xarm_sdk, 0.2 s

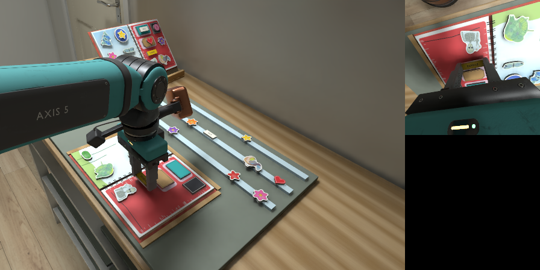R 608 157 54, 0 -1 -100, 8 100 -1, 47. Camera 345 -199 492, 64 50 -59, 66 -74 9
arm.set_servo_cartesian([607.6, 157.2, 54.2, -179.6, 0.3, 175.4])
arm.set_gripper_position(361)

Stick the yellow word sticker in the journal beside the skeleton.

arm.set_servo_cartesian([607.9, 157.6, 46.5, -180.1, 0.2, 175.4])
arm.set_gripper_position(285)
